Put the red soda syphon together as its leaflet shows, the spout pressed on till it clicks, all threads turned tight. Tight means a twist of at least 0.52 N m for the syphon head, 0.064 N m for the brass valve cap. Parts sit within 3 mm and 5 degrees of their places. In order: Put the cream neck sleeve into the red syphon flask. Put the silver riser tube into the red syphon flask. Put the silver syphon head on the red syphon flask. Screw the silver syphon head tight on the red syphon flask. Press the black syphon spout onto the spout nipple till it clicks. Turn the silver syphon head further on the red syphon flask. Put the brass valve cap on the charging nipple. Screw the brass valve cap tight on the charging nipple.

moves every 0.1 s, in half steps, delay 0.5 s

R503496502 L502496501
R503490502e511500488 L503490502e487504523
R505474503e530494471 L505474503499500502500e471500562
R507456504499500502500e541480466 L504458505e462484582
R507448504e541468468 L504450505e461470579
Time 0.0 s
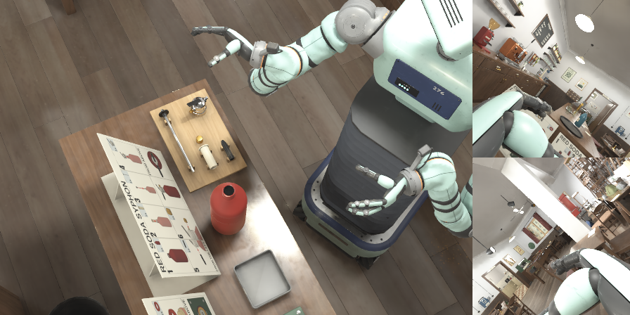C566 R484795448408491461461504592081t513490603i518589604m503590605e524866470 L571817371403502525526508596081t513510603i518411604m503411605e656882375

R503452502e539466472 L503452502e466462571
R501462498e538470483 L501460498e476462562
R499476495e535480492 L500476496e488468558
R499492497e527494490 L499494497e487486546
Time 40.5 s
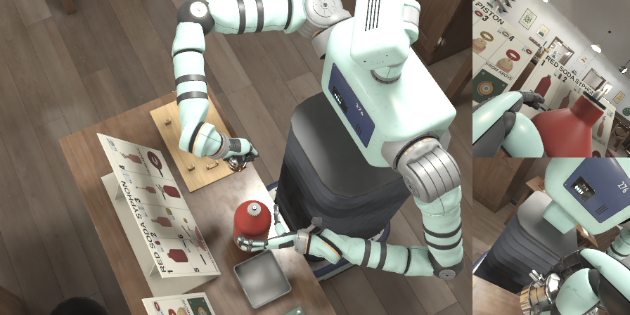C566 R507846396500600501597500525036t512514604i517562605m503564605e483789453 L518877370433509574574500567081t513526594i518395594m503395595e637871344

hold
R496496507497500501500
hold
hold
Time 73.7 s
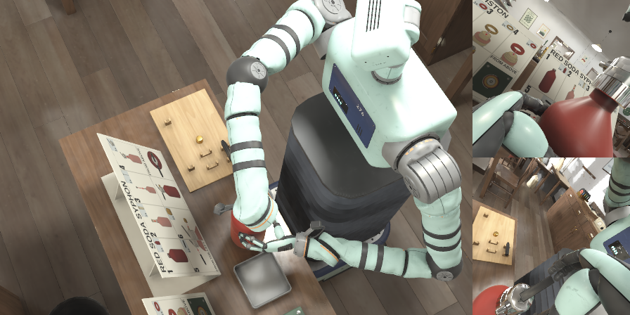C566 R516838373499600500501500600062t513502604i518576605m503576605e512778420 L518884370433509574574500567081t513511603i517413605m504413605e636872344

R502576501500448500500e479542497
R501566503500470500500
R501540503498486499500
R502516504
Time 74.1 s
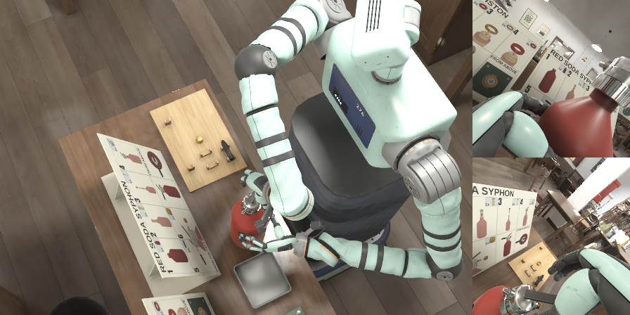C566 R515840373499600500428499569062t513502604i518576605m503576605e511772423 L518884370433509574574500567081t513511603i517413605m504413605e636872344

hold
hold
hold
R493498508 Lt500498500i500502500m500501500
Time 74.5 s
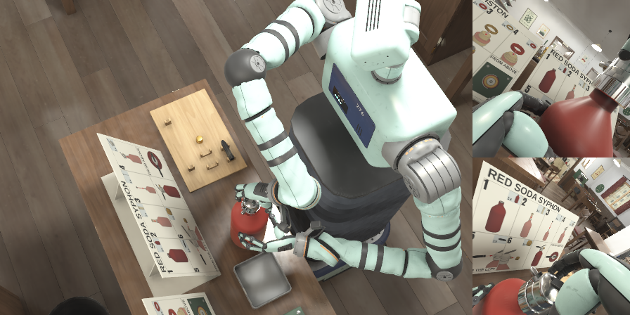C566 R515856373499600501408499539062t513502604i518576605m503576605e507780423 L518884370433509574574500567081t513511603i518413605m503413606e636871343

R486498513 Lt500501500i500501500m500501500
Li500499500m500499500
Lt500501500i500498500m500498500
L498498508t500501500i500497499m500497499
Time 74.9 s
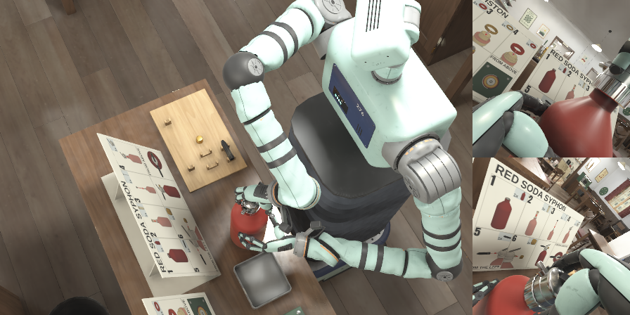C566 R516857373499600500408499539062t513502604i518576605m503576605e507781422 L518884370433509574574500567081t513511603i518413605m503413606e636871343

L493498512t500502499m500497498
R500496504 L492496514t500506497i500492496m500492495
L492496514i500492495
L494498510t501502498i500492494m500496498
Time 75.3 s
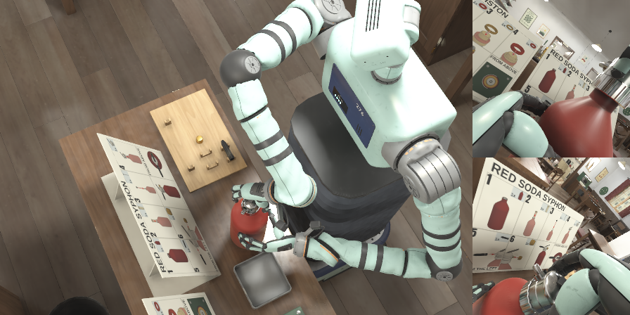C566 R514857375499600500408499539062t513502604i518576605m503576605e505780424 L518884370433509574574500567081t513513602i518411604m503412606e636871343

R501498503 L498498508t501500499i500494494m500500501
Lt500498499i500499498
Lt500494503i500504502m501502501
Lt500501499i500508505m501505502
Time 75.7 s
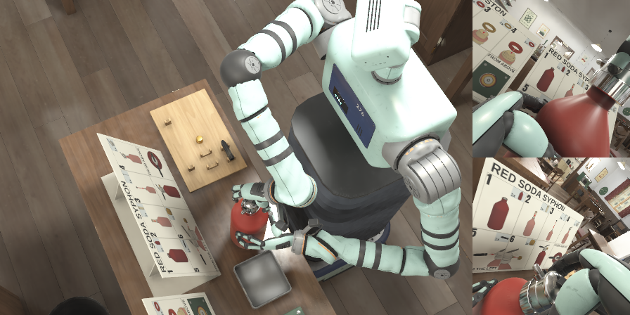C566 R514857375499600500408499539062t513502604i518576605m503576605e505780424 L516884372433509574574500567081t512519600i518406602m503404602e634873346

Lt500499500i500498499m500502501
Lt500496501i500498499m500503501
Lt500498501i500503502m500502501
Lt500498502i500504502
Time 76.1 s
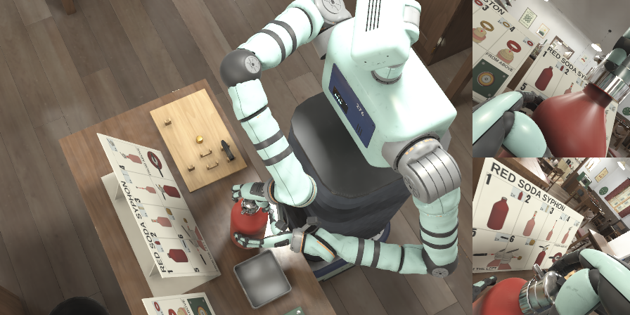C566 R514857375499600500408499539062t513502604i518576605m503576605e505780424 L516884373433509574574500567081t513517599i518403599m503405603e634873346

Lt500503499i500505503m500499500
Lt500498500i500501500m500501500
Lt500494502i500503501m500503501
Lt500494502
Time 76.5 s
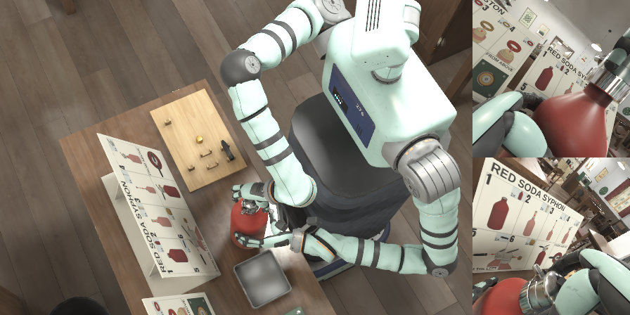C566 R514857375499600500408499539062t513502604i518576605m503576605e505780424 L516884372433509574574500567081t513515600i518404600m503408604e634873346

hold
Lt500494502i500503502m500503501
Li500504502m500504501
hold
Lt500496501
Rt500504500i500496500m500497500
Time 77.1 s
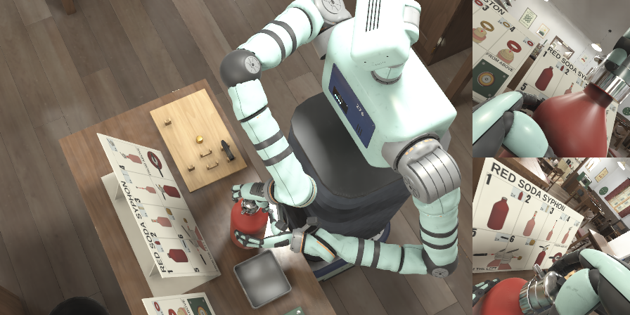C566 R514857375499600500408499539062t513502604i518576605m503576605e505780424 L516884372433509574574500567081t513514601i518408602m504409605e634873346

Rt500507500i500494500m500495500
Ri500494500
Rt499506500i500494500m500495500
Rt499505500i500494500m500495499
Rt500505500i500495500m500495499
Rt500504500i500495500m500495500
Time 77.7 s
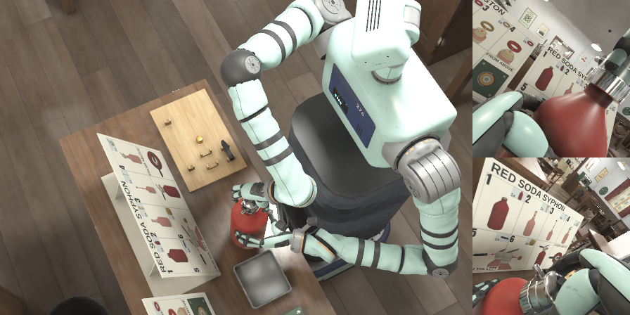C566 R514857375499600500408499539058t513504604i518574605m503575605e505780424 L516884372433509574574500567081t513513602i518408603m504409605e634873346

Rt500499500i500500501m500496500
Ri500501500m500496500
Rt500501500i500499500m501500500
Rt501508500i500495499m500499500
